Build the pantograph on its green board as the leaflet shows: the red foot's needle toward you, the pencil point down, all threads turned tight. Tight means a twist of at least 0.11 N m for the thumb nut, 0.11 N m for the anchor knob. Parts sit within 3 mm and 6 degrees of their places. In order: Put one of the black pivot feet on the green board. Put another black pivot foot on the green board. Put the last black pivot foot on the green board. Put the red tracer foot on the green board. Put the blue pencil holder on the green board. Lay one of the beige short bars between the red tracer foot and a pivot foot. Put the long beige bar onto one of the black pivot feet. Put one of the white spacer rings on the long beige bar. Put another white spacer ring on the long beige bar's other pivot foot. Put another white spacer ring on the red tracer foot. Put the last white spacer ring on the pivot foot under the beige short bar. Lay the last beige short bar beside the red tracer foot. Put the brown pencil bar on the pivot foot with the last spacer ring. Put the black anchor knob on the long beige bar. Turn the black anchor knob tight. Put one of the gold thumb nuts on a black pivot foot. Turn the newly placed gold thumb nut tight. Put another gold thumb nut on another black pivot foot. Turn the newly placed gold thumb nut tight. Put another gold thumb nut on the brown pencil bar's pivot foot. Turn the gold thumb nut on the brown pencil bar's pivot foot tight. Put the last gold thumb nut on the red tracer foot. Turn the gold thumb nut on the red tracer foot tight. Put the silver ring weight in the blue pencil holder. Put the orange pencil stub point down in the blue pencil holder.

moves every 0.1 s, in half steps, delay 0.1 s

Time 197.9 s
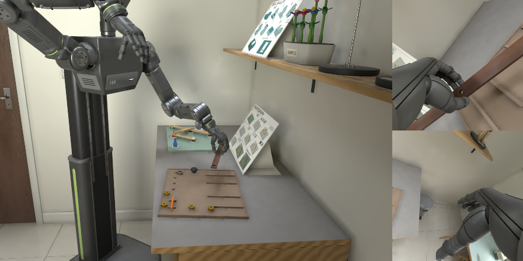C518 R459522481500600500587500451080t513490603i518589604m503590605r489590602l476588586e363485491 L533632584500600499402500522019t512477604i520445605m505445605r492466548l482466544e474596652

L466500663499526502500
L464500662501524503500
L461500663501522503500
L461500663500520500500
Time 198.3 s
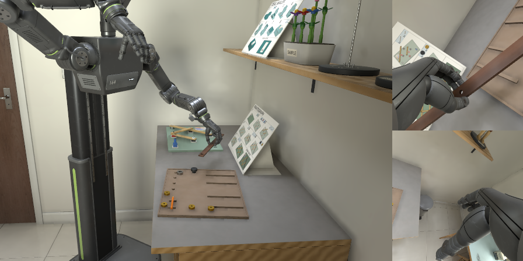C518 R459522481500600500587500451080t513490603i518589604m503590605r489590602l476588586e363485491 L527632612500600499407500537019t512477604i520445605m505445605r492466548l482466544e468586684

L460500660500518500500
L460498653499516502500
L460498649501514503500e451374575
L460500649501514503500e421410555
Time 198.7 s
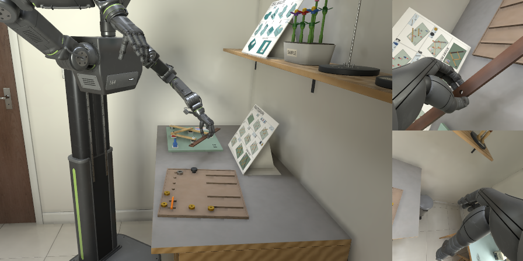C518 R459522482500600500587500451080t513490603i518589604m503590605r489590602l476588586e363485491 L519632644499600498412500548019t512477604i520445605m505445605r492466548l482466544e459555711

L463500652502514501500m501506498r500499499l500499499e384460535
L467498650503512499500e365500515
L468498644501514498500e364526498
L465500645501518498500e381536485
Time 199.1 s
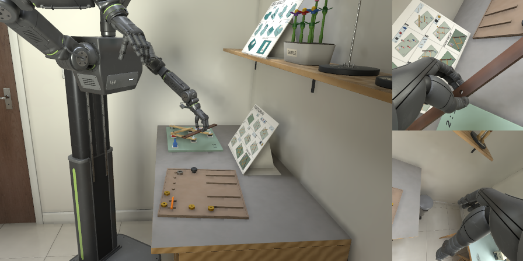C518 R459522482500600500587500451080t513490603i518589604m503590605r489590602l476588586e363485491 L513632666498600499416499555019t512477604i520445605m506445605r492465547l482465543e444550715

L464502651500524500500m499506498r499499500e396554471
L464524646500526500500e424582455
L466550631498526499500e459604440
L473574589498518499500e493600442
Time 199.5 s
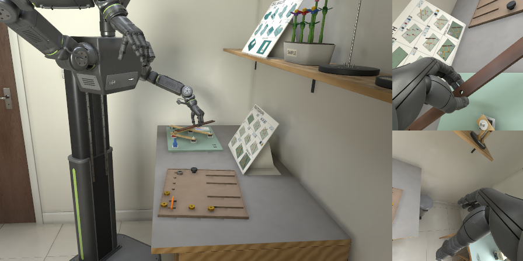C518 R459522482500600500587500451080t513490603i518589604m503590605r489590602l476588586e363485491 L507634692498600499425499566019t512477604i520445605m505445605r491464547l482465543e425559710

L484580546499510502500e513576454
L494560515e515542474
L498532503
hold
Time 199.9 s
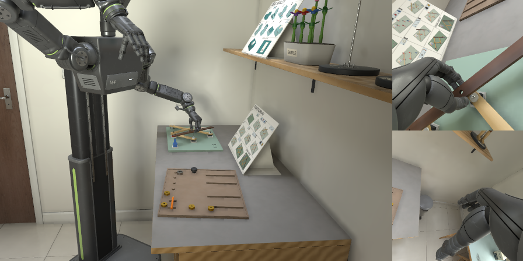C518 R459522482500600500587500451080t513490603i518589604m503590605r489590602l476588586e363485491 L504646701498600498429500571019t512477604i520445605m505445605r491464547l482465543e425574702

hold
hold
L498498499
hold
L498500499501500498500
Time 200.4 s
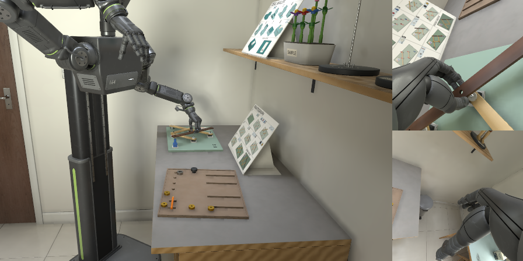C518 R459522482500600500587500451080t513490603i518589604m503590605r489590602l476588586e363485491 L504647701497600498429499571019t512477604i520445605m505445605r491464547l482465543e426574701

L498506499502498497500
L498508499503496495500
L498510499
L498508499
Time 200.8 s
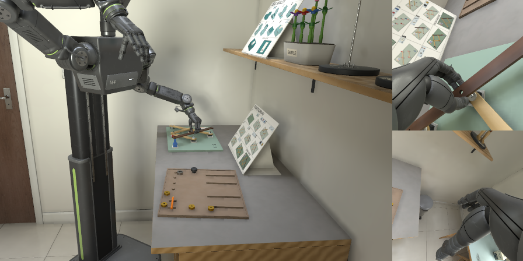C518 R459522482500600500587500451080t513490603i518589604m503590605r489590602l476588586e363485491 L504648701499600500428500570019t512477604i520445605m505445605r491464547l482465543e425575701

L501506498
hold
L499500502
hold
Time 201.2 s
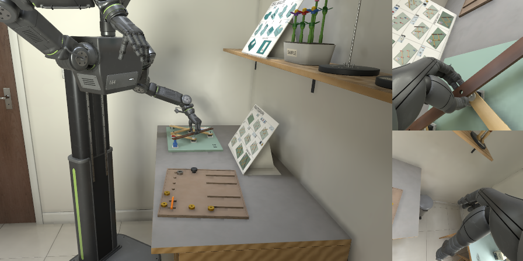C518 R459522482500600500587500451080t513490603i518589604m503590605r489590602l476588586e363485491 L504649701500600500428500569019t512477604i520445605m505445605r491464547l482465543e425576700

L496500502
hold
Lt503486496
L498500499
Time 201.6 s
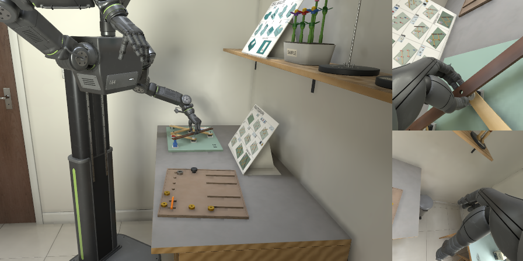C518 R459522482500600500587500451080t513490603i518589604m503590605r489590602l476588586e363485491 L504649701500600500428500569019t512477604i520445605m505445605r491464547l482465543e425576700

hold
L499500497
L501500498
L501500498
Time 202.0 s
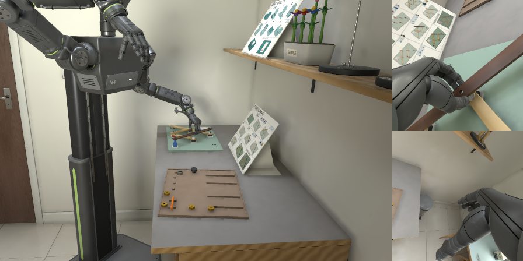C518 R459522482500600500587500451080t513490603i518589604m503590605r489590602l476588586e363485491 L504649701500600500428500569019t513477604i520445605m505445605r491464547l482465543e425576700

L500500500
L499502502
L497504501
L497504501
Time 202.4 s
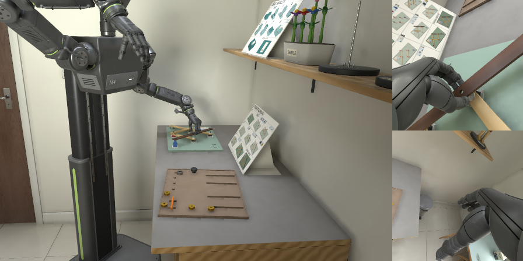C518 R459522482500600500587500451080t513490603i518589604m503590605r489590602l476588586e363485491 L504650701500600500428500569019t513477604i520445605m505445605r491464547l482465543e425576700

hold
hold
L500500500
hold
Lt501486496
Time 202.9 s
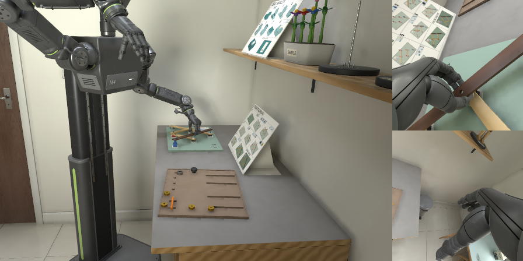C518 R459522482500600500587500451080t513490603i518589604m503590605r489590602l476588586e363485491 L504650701500600500428500569019t513477604i520445605m505445605r491464547l482465543e425576700

hold
hold
L499500497
hold
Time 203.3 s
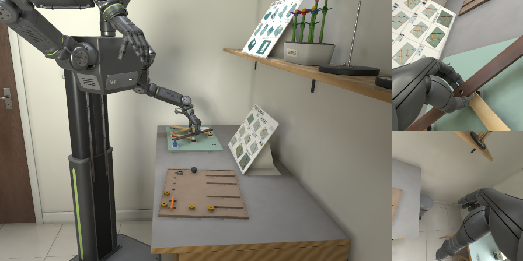C518 R459522482500600500587500451080t513490603i518589604m503590605r489590602l476588586e363485491 L504650701500600500428500569019t513477604i520445605m505445605r491464547l482465543e425576700

hold
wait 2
L498500499
L499502497501502498500
L499504497
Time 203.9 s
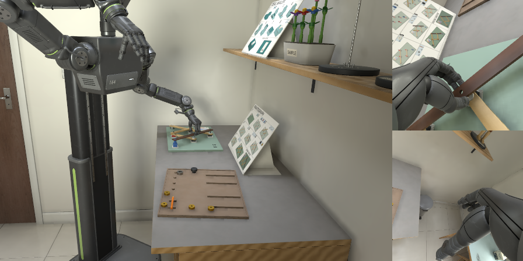C518 R459522482500600500587500451080t513490603i518589604m503590605r489590602l476588586e363485491 L504651700500600500428500570019t513477604i520445605m505445605r491464547l482465543e425577699

L500506500
L500508500
L500508500
L498506499
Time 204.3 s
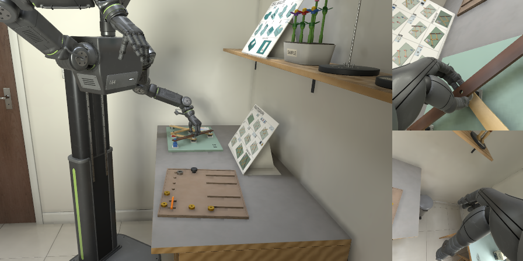C518 R459522482500600500587500451080t513490603i518589604m503590605r489590602l476588586e363485491 L504652700501600500429500570019t513477604i520445605m505445605r491464547l482465543e425577699

L497504501
L497504501
L497506501
L498508499
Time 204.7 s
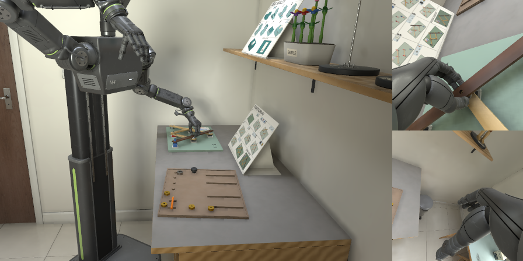C518 R459522482500600500587500451080t513490603i518589604m503590605r489590602l476588586e363485491 L504653700500600500429500570019t513477604i520445605m505445605r491464547l482465543e426578699

L500508500
L500508500
L500508500
hold
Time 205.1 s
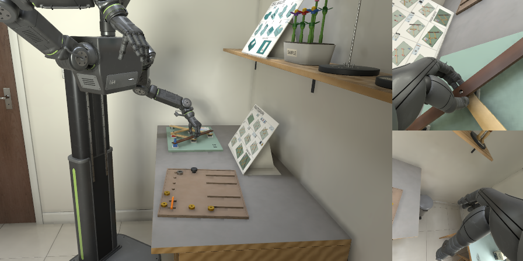C518 R459522481500600500587500451080t513490603i518589604m503590605r489590602l476588586e363485491 L504654700501600500429500570019t513477604i520445605m505445605r491464547l482465543e426578698

L499498502
L499498502
hold
hold
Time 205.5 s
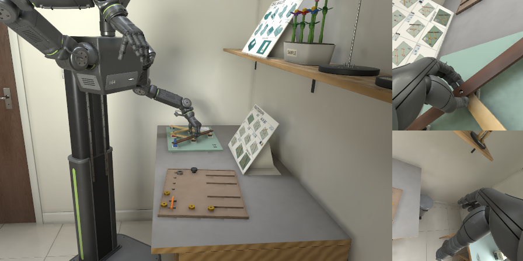C518 R459522482500600500587500451080t513490603i518589604m503590605r489590602l476588586e363485491 L504654700501600500429500570019t513477604i520445605m505445605r491464547l482465543e426578698

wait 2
L500492500
L500484500
L500480500
L498480499
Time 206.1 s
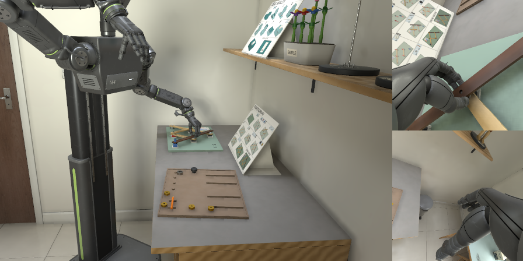C518 R459522482500600500587500451080t513490603i518589604m503590605r489590602l476588586e363485491 L504653700501600500429500570019t513477604i520445605m505445605r491464547l482465543e426578699

L497486501
hold
hold
hold
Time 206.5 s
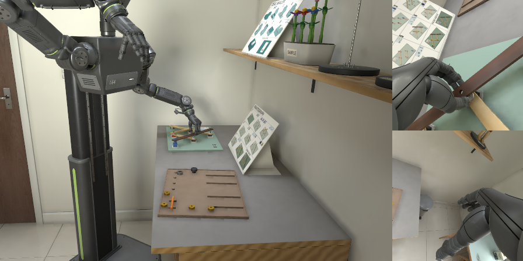C518 R459522482500600500587500451080t513490603i518589604m503590605r489590602l476588586e363485491 L504650700500600500429500570019t513477604i520445605m505445605r491464547l482465543e425577699

L499502502497500498500
L501506503493500496500
L501508503
L499508502
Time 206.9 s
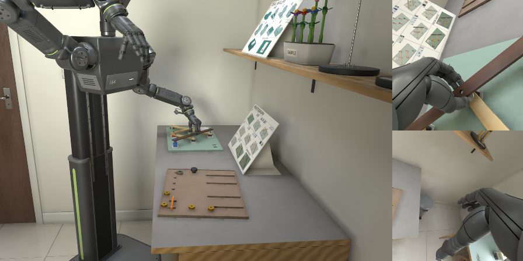C518 R459522482500600500587500451080t513490603i518589604m503590605r489590602l476588586e363485491 L504651700502600498429502570019t513477604i520445605m505445605r491464547l482465543e425577699

L498508499
L498508499
hold
L499502502500498500500
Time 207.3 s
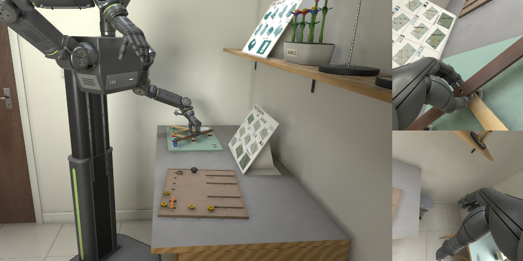C518 R459522482500600500587500451080t513490603i518589604m503590605r489590602l476588586e363485491 L504652701502600497429504570019t513477604i520445605m505445605r491464547l482465543e426579698

L499502502
hold
L498502499
hold
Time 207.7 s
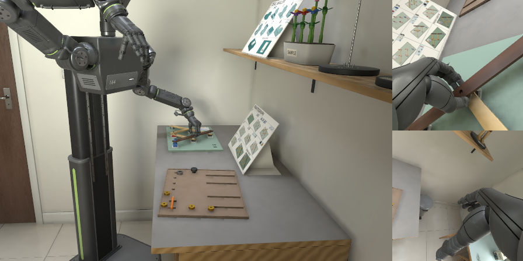C518 R459522482500600500587500451080t513490603i518589604m503590605r489590602l476588586e363485491 L504653701502600497428504569019t513477604i520445605m505445605r491464547l482465543e426579698

hold
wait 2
L500500500
L500502500501500498500
L500504500
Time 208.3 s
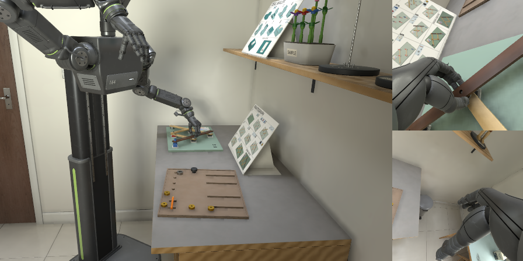C518 R459522482500600500587500451080t513490603i518589604m503590605r489590602l476588586e363485491 L504653701502600497428504569019t513477604i520445605m505445605r491464547l482465543e426579698

L497508501
L497508501
L498508499
L500504500
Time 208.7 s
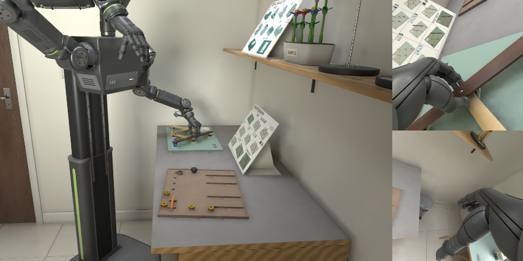C518 R459522482500600500587500451080t513490603i518589604m503590605r489590602l476588586e363485491 L504654701503600498428504569019t513477604i520445605m505445605r491464547l482465543e426580697

L500502500
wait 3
Lt501493498i500504499m500503499
Lt500499500i500501500m500501500
Lt500501500i500499500m500499500
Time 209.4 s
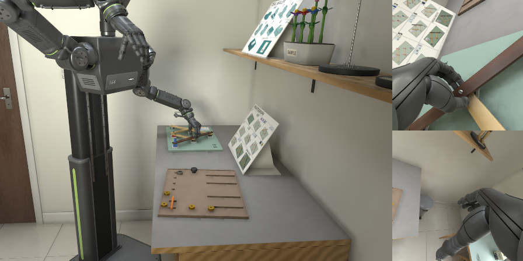C518 R459522482500600500587500451080t513490603i518589604m503590605r489590602l476588586e363485491 L504655701503600498428504569020t513478604i520445605m505445605r491464547l482465543e426580697

Lt500501500i500498500m500498500
Lt500502500i500498500m500498500
Lt500503500i500497500m500497500
Lt500506500i500495500m500495500r500500502l500501503
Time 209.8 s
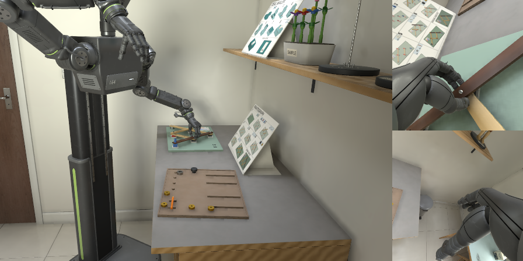C518 R459522482500600500587500451080t513490603i518589604m503590605r489590602l476588586e363485491 L504655701503600498428504569024t512479604i520443606m505442605r491464547l482465543e426580697

Lt500506500m500496500r500501503
Lt500506500r500502506l501502505
Ll500500503
L498484499r500500503l500500502
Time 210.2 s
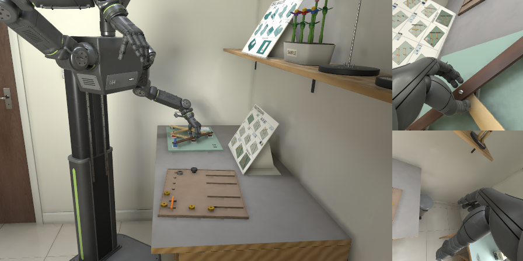C518 R459522482500600500587500451080t513490603i518589604m503590605r489590602l476588586e363485491 L504655701503600498428504569033t512484604i520438606m505438605r491465550l482466546e426580697

L498454499r500500502l500500501
L499436474500502500500t500499500l500500501
L500444426500506500500t500498500r500500502
L498466378500510500500l501500501
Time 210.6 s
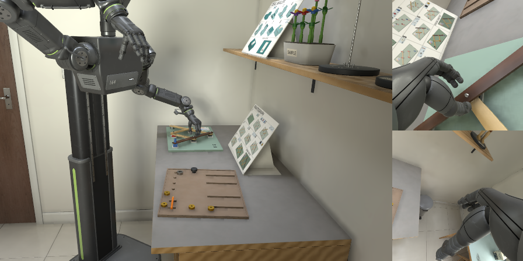C518 R459522482500600500587500451080t513490603i518589604m503590605r489590602l476588586e363485491 L504649700503600498428503570035t512486604i520438606m505438605r491466554l481466548e424577699

L498488350500514500500t500498500
L498500338499518502500
L500506335499522502500l500501501
L500508335499526502500
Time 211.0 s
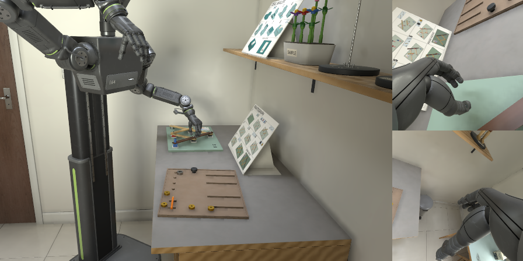C518 R459522481500600500587500451080t513490603i518589604m503590605r489590602l476588586e363485491 L505645672502600499435502576033t512484604i520438606m505438605r491466555l482467549e422578697

L500508335500528500500
L500508335500530500500
L500506335500532500500
L499508337500532500500
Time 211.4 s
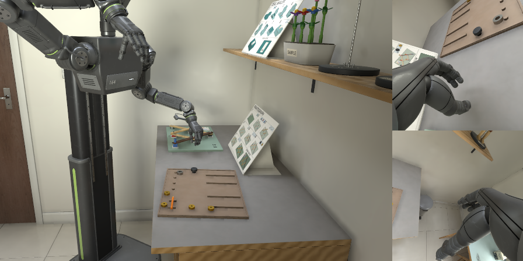C518 R459522482500600500587500451080t513490603i518589604m503590605r489590602l476588586e363485491 L505647646501600499447501585033t512484604i520438606m505438605r491466556l482467550e428584693

L501508338500530500500e561560425
L501508338500526500500
L500508339500524500500
L499508357500520500500
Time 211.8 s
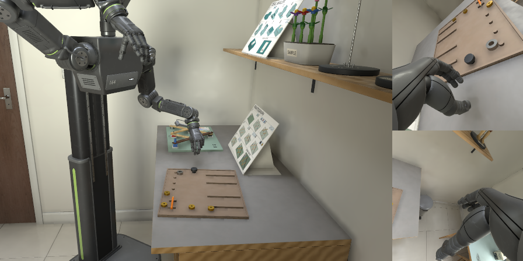C518 R459522481500600500587500451080t513490603i518589604m503590605r489590602l476588586e363485491 L506649614501600500465500594033t512484604i520438606m505438605r491466556l482467550e442596677

L499506385500516500500
L499504423500510500500
L499502462
L498500487
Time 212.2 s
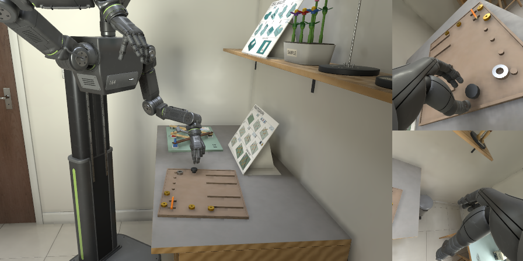C518 R459522481500600500587500451080t513490603i518589604m503590605r489590602l476588586e363485491 L506650595500600501473500596033t512484604i520438606m505438605r491466556l482467550e447600668

hold
hold
hold
hold
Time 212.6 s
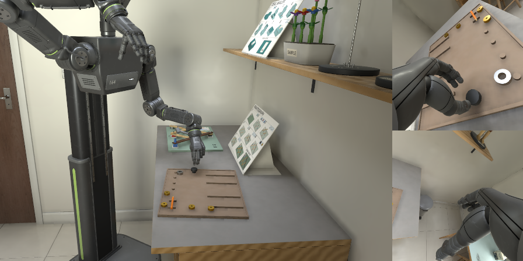C518 R459522481500600500587500451080t513490603i518589604m503590605r489590602l476588586e363485491 L506650594501600500473500596033t512484604i520438606m505438605r491466556l482467550e448601666

hold
L500500504
hold
hold
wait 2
